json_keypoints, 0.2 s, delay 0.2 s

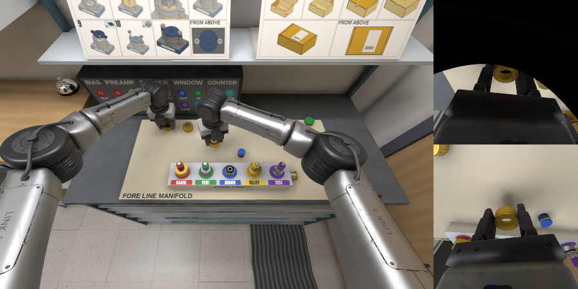R 580 14 68, 1 0 -100, 30 -95 0, 42. L 676 211 31, 0 0 -100, -1 -100 0, 43. Base. Head 0 59. Camera 228 0 604, 52 0 -85, 0 -100 0
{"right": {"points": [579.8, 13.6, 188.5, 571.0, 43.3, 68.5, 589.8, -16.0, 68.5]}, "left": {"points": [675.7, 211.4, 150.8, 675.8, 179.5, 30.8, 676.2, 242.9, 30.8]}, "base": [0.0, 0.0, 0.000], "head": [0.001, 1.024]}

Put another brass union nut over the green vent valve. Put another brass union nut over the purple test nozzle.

{"right": {"points": [551.6, -36.6, 225.7, 527.5, -27.1, 105.6, 575.8, -46.9, 105.7]}, "left": {"points": [654.1, 194.2, 192.6, 658.2, 167.6, 72.6, 650.7, 220.6, 72.6]}, "base": [0.0, 0.2, 0.000], "head": [0.000, 1.024]}
